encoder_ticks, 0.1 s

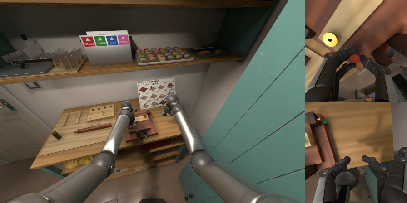R joints 34 -2 -13 75 -9 -91 103, 700 -134 173, 30 -4 -95, 14 -99 8, 27, tips 0 -23 145, 23 101 130, 0 22 147, -23 101 131. L joints 33 -3 -8 65 13 -99 51, 640 175 100, -2 0 -100, -58 -81 1, 22, tips 0 17 144, 23 -6 143, 0 -23 147, -23 -6 143. Torso joints 936. Base. Head 0 41. Camera 141 -1 810, 75 0 -66, 0 -100 0
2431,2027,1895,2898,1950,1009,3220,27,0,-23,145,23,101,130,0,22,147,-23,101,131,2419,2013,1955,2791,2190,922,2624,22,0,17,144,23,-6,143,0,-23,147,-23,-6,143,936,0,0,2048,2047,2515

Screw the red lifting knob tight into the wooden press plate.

2432,2027,1894,2896,1951,1009,3220,27,0,-24,145,23,103,129,0,22,147,-23,103,128,2414,2012,1994,2797,2042,922,2419,7,0,5,139,23,-8,143,0,-8,143,-23,-9,144,936,0,0,2048,2047,2515
